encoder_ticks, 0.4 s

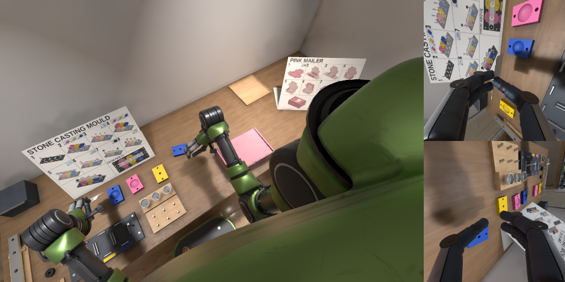R joints 4 -2 111 4 -109 -90, 447 -144 143, 3 69 -72, 3 72 69, 20, tips 0 -19 146, 12 18 147, -12 18 147. L joints 17 -16 130 1 -108 -15, 444 302 185, 72 2 -69, -69 -1 -72, 0, tips 0 5 145, 12 -7 147, -12 -8 146. Torso joints 713. Base. Camera 89 -35 901, 42 -26 -87, -52 -85 0
2096,2027,3307,2095,809,1021,20,0,-19,146,12,18,147,-12,18,147,2243,1868,3531,2064,816,1872,0,0,5,145,12,-7,147,-12,-8,146,713,0,0,2048

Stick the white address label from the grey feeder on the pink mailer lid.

2096,2028,3306,2095,809,1021,20,0,-20,145,12,19,147,-12,18,147,1926,1769,3582,2024,912,2166,0,0,-9,138,12,6,140,-12,5,141,713,0,0,2048
